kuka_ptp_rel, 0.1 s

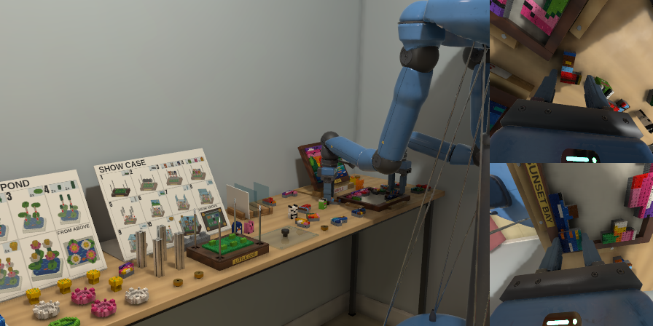R joints -13 -13 118 0 -105 102, 341 -153 45, -1 0 -100, 100 2 -1, 38. L joints -16 12 88 0 -100 43, 496 96 34, 0 0 -100, -46 89 0, 53. Torso joints 661. Base. Camera -746 1731 603, 71 -67 -21, -69 -73 0

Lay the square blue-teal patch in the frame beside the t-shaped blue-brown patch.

R: PTP_REL {A1 -0.02, A2 -0.48, A3 -0.01, A4 0.10, A5 0.86, A6 0.61}
R: GRIP(28.5)
L: PTP_REL {A1 0.05, A2 -0.19, A3 -0.16, A4 0.01, A5 0.39, A6 -0.05}
